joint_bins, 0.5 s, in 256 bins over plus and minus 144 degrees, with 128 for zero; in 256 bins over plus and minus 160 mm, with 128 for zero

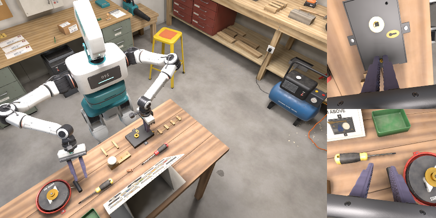R joints 116 69 -121 118 -119 65 70, 532 -366 983, 56 -14 -82, -24 -97 1, 39. L joints 106 26 -114 104 -79 71 -16, 431 100 917, 0 1 -100, -100 -3 0, 8. Torso joints 375. Base. Camera 1171 -279 2103, -53 36 -77, 56 83 0

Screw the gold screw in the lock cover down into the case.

128 128 128 128 128 128 128 77 126 129 131 128 126 131 72 0 127 128 128 128
